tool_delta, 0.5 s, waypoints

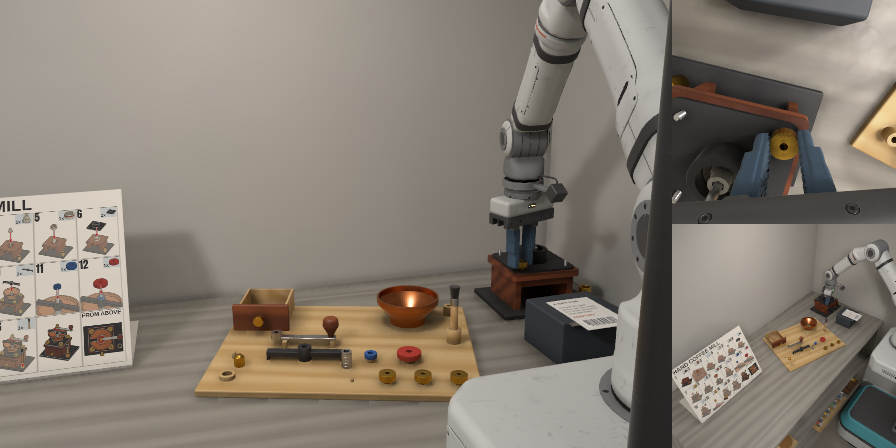R 325 381 1142, 2 100 4, -88 4 -48, 22. Base. Camera 488, -1 26 97, 100 3 0

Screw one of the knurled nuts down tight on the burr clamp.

R501499499501500507515 B501500500
